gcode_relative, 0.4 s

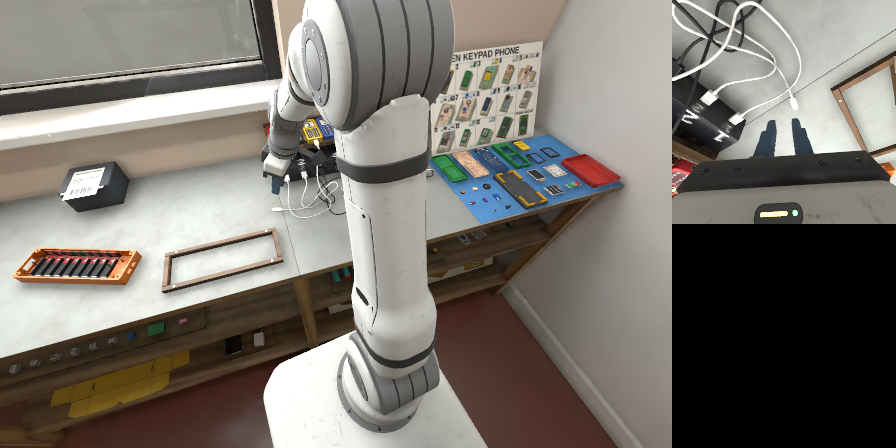R 553 49 78, 16 21 -96, -80 60 0, 22. Base. Camera -6 120 572, 59 -25 -77, -39 -92 0

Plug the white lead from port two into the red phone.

G91 G1 X-12.1 Y6.9 Z-24.6 A-0.3 B-0.2 C11.0 S21.7
